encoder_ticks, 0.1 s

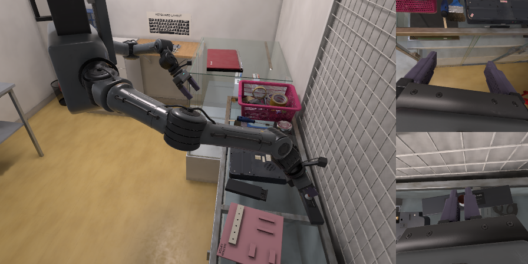R joints 91 68 -113 63 -34 -7 -66, 621 -685 1066, 57 -29 -77, -45 -90 0, 14. L joints 56 41 -58 121 -65 -33 -81, 493 43 1128, 47 -50 -72, -73 -69 0, 94. Torso joints 544. Base. Camera -7 -1024 1758, 36 71 -60, 90 -43 2
3084,2823,762,2768,1661,1971,1300,14,2688,2513,1386,3425,1312,1677,1130,94,544,0,0,2048

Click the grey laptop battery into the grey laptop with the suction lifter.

3077,2781,780,2785,1636,1924,1350,0,2692,2420,1344,3397,1312,1588,1169,94,544,0,0,2048
